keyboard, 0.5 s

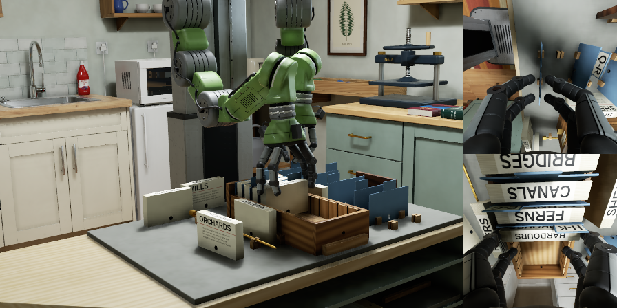R 122 330 1341, 8 99 -12, 82 1 57, 121, tips 18 -68 147, 18 69 146, -18 48 150, -18 -49 150. L 170 331 1651, -10 99 -7, 58 0 -82, 15, tips 18 15 146, 18 -16 146, -18 -16 146, -18 15 147. Base. Camera 446, -1 19 98, 100 3 0

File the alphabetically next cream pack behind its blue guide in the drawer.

R> f6 z5 thumb 0 -14 -3 index 0 21 -3 middle 0 3 0 ring 0 -2 0 L> f6 x14 thumb 0 -7 0 index 0 6 0 middle 0 8 0 ring 0 -9 0
